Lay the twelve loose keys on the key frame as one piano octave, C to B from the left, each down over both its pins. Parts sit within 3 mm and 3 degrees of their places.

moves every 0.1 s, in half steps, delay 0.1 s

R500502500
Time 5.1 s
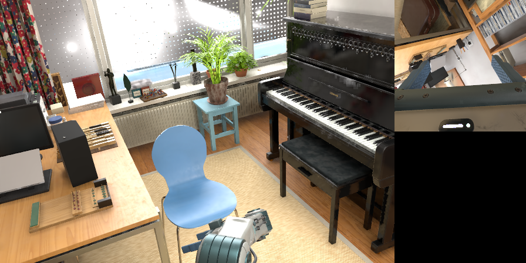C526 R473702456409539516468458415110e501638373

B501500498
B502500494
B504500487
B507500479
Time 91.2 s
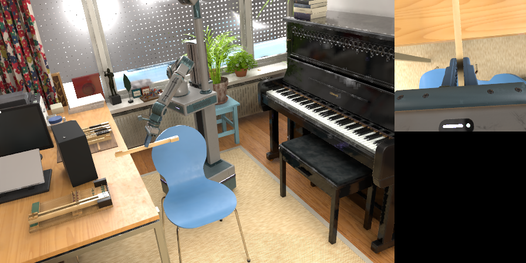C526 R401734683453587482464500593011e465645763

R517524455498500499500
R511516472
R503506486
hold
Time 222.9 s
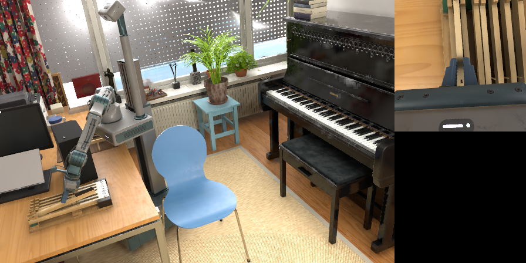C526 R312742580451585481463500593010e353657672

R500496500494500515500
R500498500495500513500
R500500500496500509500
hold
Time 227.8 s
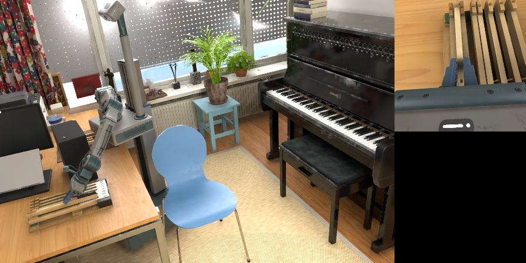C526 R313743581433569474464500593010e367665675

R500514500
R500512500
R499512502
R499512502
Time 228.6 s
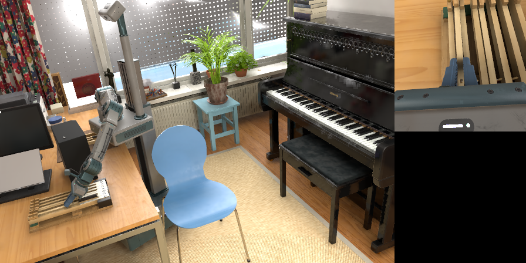C526 R313748581433569474464500593010e367668674

hold
hold
R500502500500500500510
R500502500500500500506
hold
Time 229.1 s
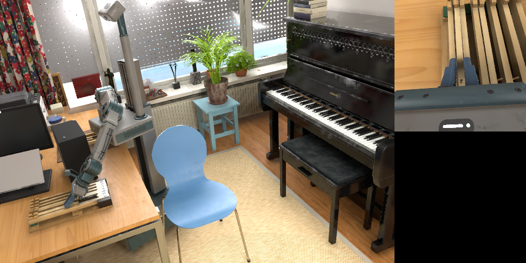C526 R313749581433569474464500593021e367669674

R500494500
R502482501
R503464503
R505450504501500496500
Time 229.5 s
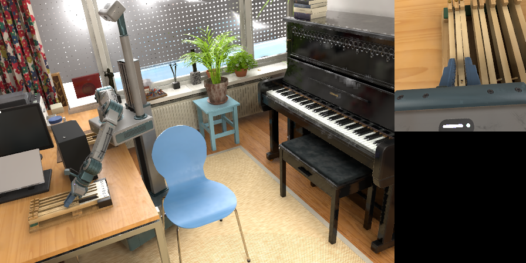C526 R313747581433569473463500593016e367667674

R511450506505500487500
R516458508511500476500
R521464508512500475500
R521470508509500478500
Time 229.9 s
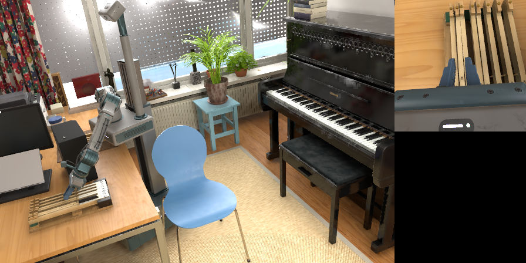C526 R315738582438574475463500593016e365655675

R515480506506500483500
R507488503504500489500
hold
R502500501
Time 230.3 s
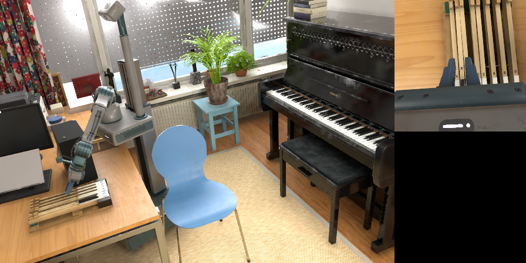C526 R319731584450584480463500593016e360648676

hold
hold
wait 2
B499500500
B494500499
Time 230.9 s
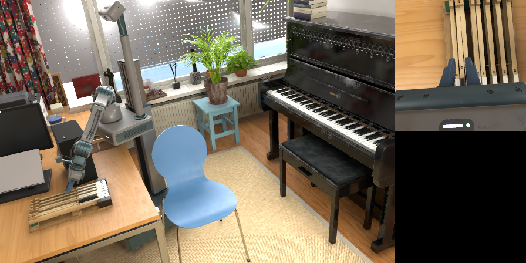C526 R319731584450585480463500593016e359648676

B486500499
B477500498
B469500498
B462500497
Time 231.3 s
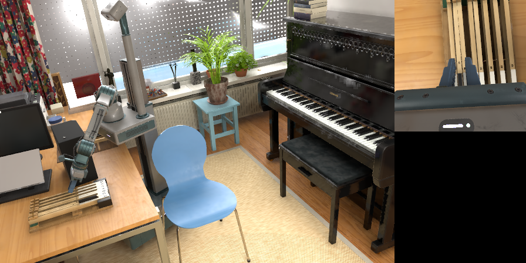C526 R323731587450585481464500593016e363648679

B456500497
B450500496
B444500496
B439500495
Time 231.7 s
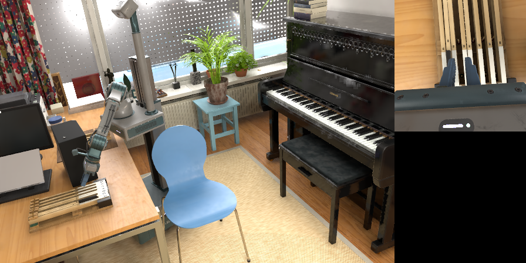C526 R334731597450585481464500593016e377648691

B435500495
B433501495
B431501495
B429500496
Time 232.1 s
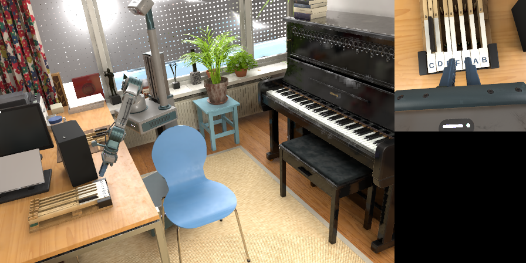C526 R354731618450585482466500594016e397648709

B428500497
B429500495
B431501494
B433501495
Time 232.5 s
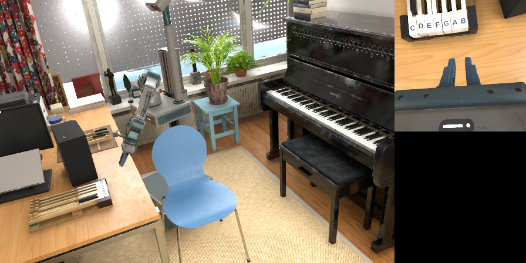C526 R376731638450585482467500594016e420648728

B436500497
B440500498
B445500497
B451500496
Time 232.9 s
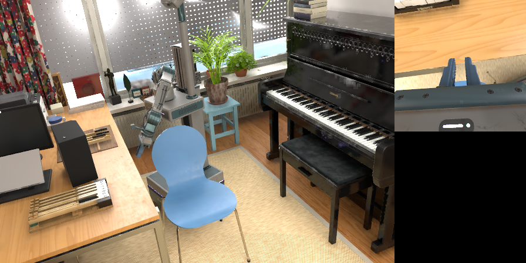C526 R393731653450585483468500595016e440648745

B458500497
B464500497
B471500497
B479500498
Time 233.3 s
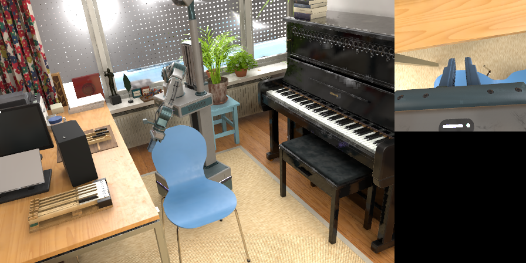C526 R409731667449585483469500595016e454648757

B487500499
hold
hold
hold
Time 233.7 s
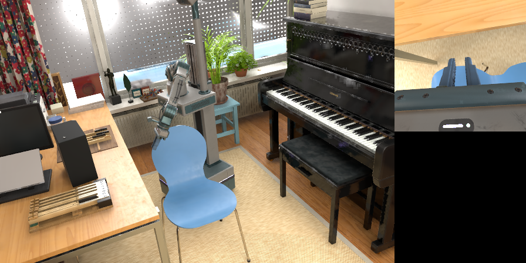C526 R413731671449585484469500595016e459648761

hold
hold
hold
hold
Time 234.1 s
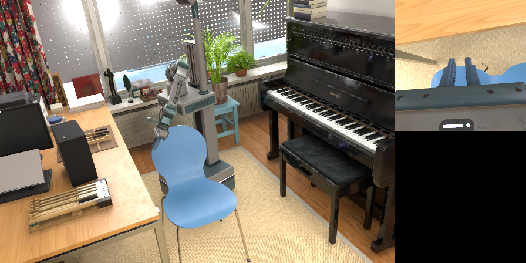C526 R413731671449585484469500595016e459648761

R493500508
R482500519
R468496535
R452494548
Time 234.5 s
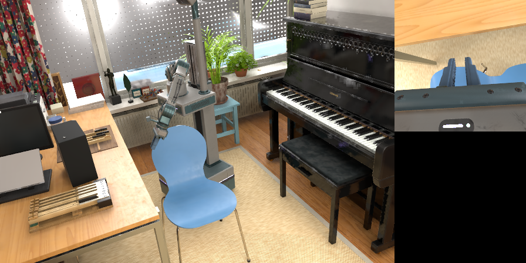C526 R411731674449585484469500595016e459646761

R434490562500494500500
R418488574500488500500
R411488577501478498500
R409488577501470498500
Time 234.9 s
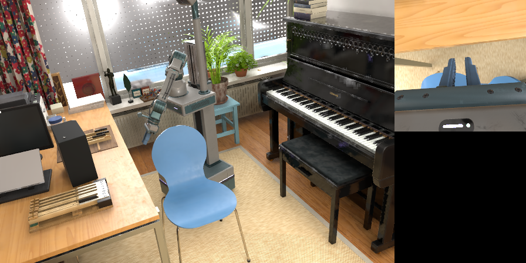C526 R398728686450584481465500594016e456633766

R407490576500466500500
R410490575502462501500
R410492575503464499500
R410492575501472498500
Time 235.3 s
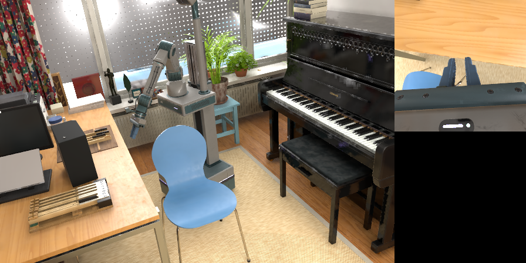C526 R375725704458585468440500580016e440617774

R407492576501482498500
R406492578
R406492580501504498500
R407492582501512498500
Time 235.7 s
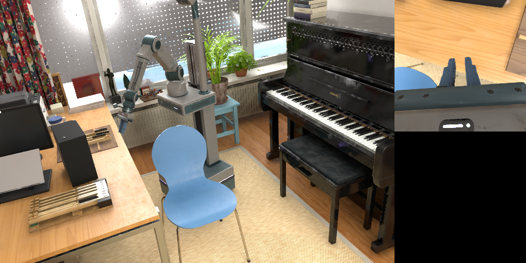C526 R355723721462585464432500573016e417608786

R405492582501518498500
R405492582500522500500
R405494582502524501500
R405496582503524499500
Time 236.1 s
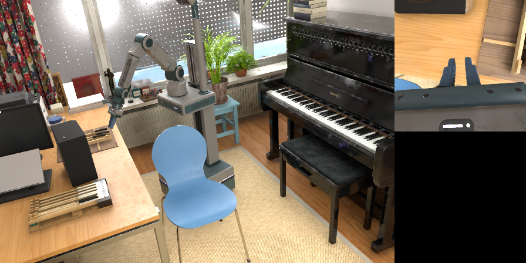C526 R335721739458586470442500582016e404606795

R404502583501522498500
R404506583500518500500
R407510582500514500500
R407514580500512500500
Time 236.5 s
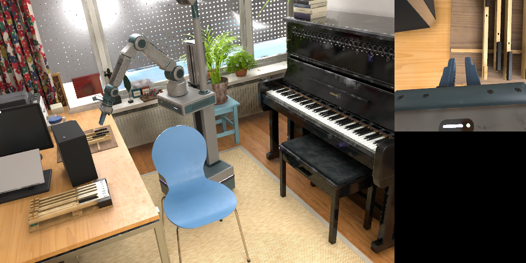C526 R314721757455586477455500589016e393607803

R406518580500512500500
R406522578500510500500
R408528579500506500500
R410534579500504500500
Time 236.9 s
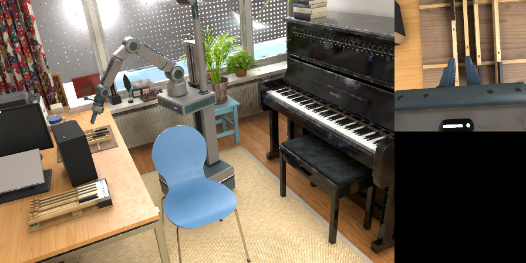C526 R294725774453586481463500593016e379612813

R414542574500504500500
R421550566
R440556552499502502500
R458556538
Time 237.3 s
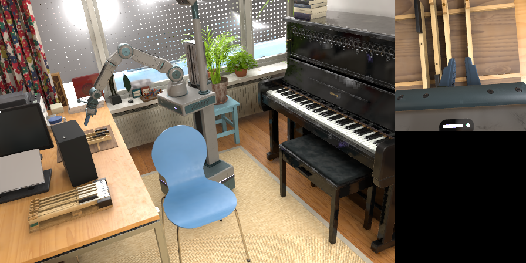C526 R276735790453587482465500594016e364622825

R480546518
R492532505
R497516501
hold
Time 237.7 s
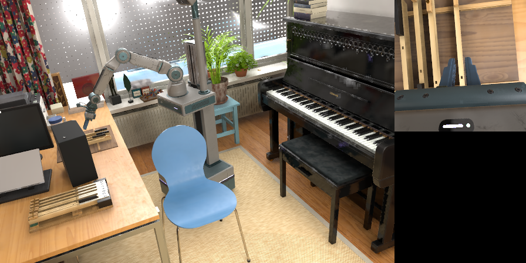C526 R272743793453586482465500594016e358630828

hold
R500506500
R501514498
R499526497
R499534497
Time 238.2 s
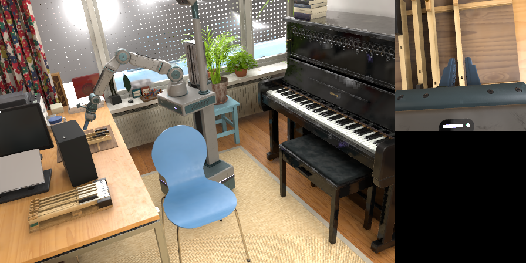C526 R272745793452586482465500594016e357631827

R501540498
R501538498
R501530498
R498518499
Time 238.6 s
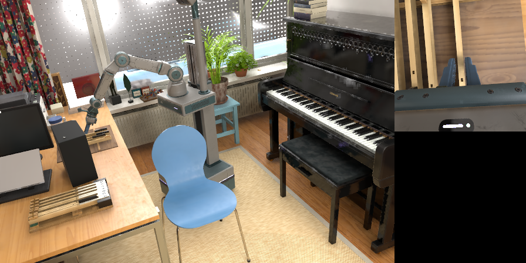C526 R272752793453586482465500594016e355637825

hold
hold
R502502501500498500484
hold
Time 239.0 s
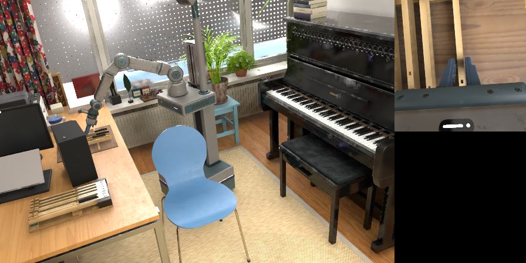C526 R272754793452586482465500594016e354638825

R500502500
hold
R500500500
R500492500
R500480500
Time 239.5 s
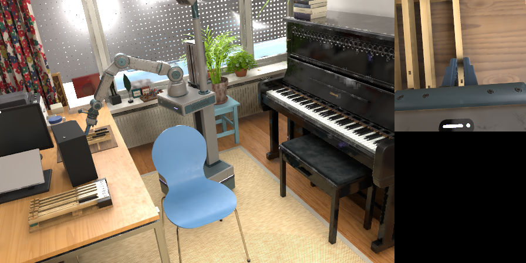C526 R272754793453586482464500593010e354638826

R500464500
R500454500
R500458500
R502474501
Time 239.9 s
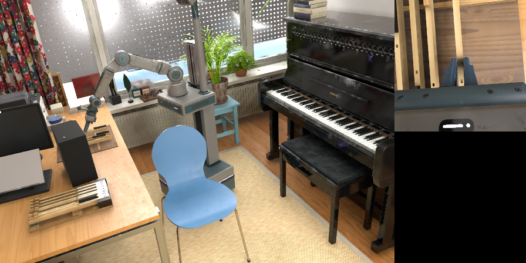C526 R272747793453586482464500593010e356633827

R500490500
R500498500
hold
hold
